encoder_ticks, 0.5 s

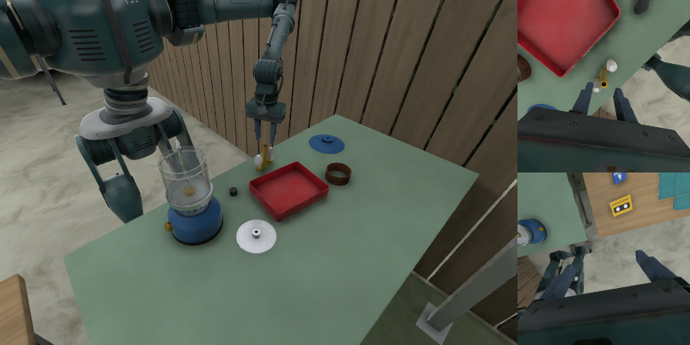R joints 154 -12 118 104 30 75 114, 322 -446 453, 0 0 -100, 0 -100 0, 110. L joints 99 68 -124 123 78 -67 -7, 345 294 128, -1 0 -100, -89 -45 1, 38. Torso joints 436. Base. Camera 858 -179 570, -58 50 -65, 65 76 0
3795,1909,3396,3232,2388,2903,3341,110,3170,2826,633,3451,2934,1291,1971,38,436,0,0,2048

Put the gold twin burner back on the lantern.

3798,1910,3397,3231,2385,2903,3343,110,3073,2798,652,3413,2868,1342,1996,38,436,0,0,2048
